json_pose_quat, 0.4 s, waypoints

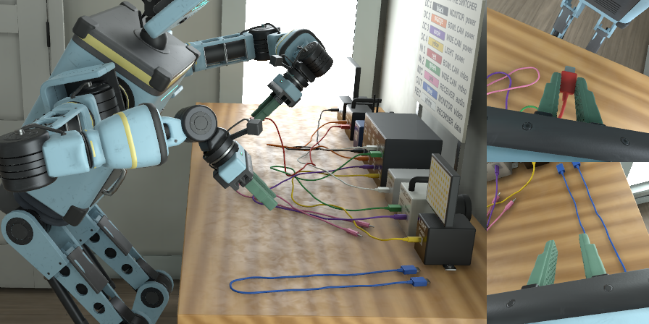R 483 -413 153, 69 14 -71, 19 -98 0, 30. L 389 96 175, -65 -26 -71, -38 93 1, 20. Base. Camera 617 -1709 679, -14 93 -33, 99 16 4
{"right": {"position": [0.483, -0.413, 0.153], "rotation": [0.039, -0.920, -0.087, -0.380], "gripper": 0.030}, "left": {"position": [0.389, 0.096, 0.175], "rotation": [0.371, 0.180, -0.908, 0.070], "gripper": 0.020}, "base": [0.000, 0.000, 0.000]}

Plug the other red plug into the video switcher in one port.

{"right": {"position": [0.483, -0.413, 0.154]}, "left": {"position": [0.426, 0.119, 0.237], "rotation": [0.339, 0.428, -0.820, 0.171], "gripper": 0.000}}
